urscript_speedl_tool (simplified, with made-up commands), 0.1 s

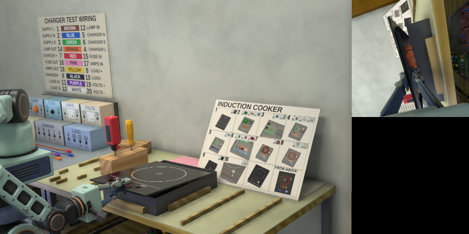R -194 534 1498, 67 -5 74, 3 100 3, 8. Base. Camera 613, -1 21 98, 100 7 0

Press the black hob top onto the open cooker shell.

speedl(in_tool([-0.004, 0.004, -0.003, 0.00, 0.00, 0.00]), a=5)
rq_move(255)
set_base([0.000, 0.000, 0.00])
